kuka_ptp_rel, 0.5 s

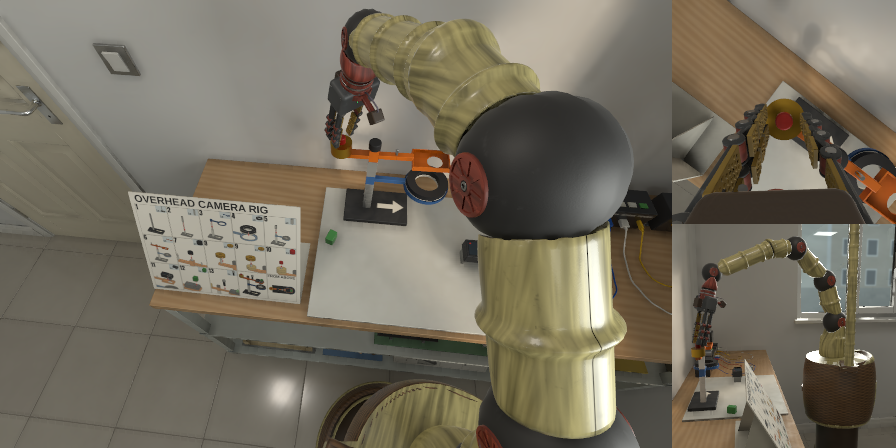R joints -35 19 20 74 5 52 -23, 610 426 1152, 17 20 -96, 82 -57 2, 38. Torso joints 254. Camera 41 221 1729, 48 19 -86, 36 -93 0

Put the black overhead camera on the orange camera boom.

PTP_REL {A1 0.29, A2 -1.59, A3 -0.62, A4 0.48, A5 0.11, A6 1.84, A7 -0.69}
GRIP(72.1)
